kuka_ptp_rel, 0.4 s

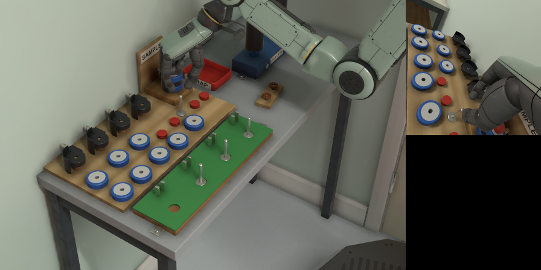R joints 17 16 97 30 -84 -44, 646 -47 105, 5 4 -100, 84 53 7, 10, tips 20 36 148, 21 76 150, 8 52 89, -13 48 80. Torso joints 632. Base. Camera 195 1219 1071, 23 -73 -64, -96 -29 0

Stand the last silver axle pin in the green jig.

PTP_REL {A1 -0.12, A2 -0.17, A3 -1.13, A4 -0.35, A5 0.85, A6 -0.60}
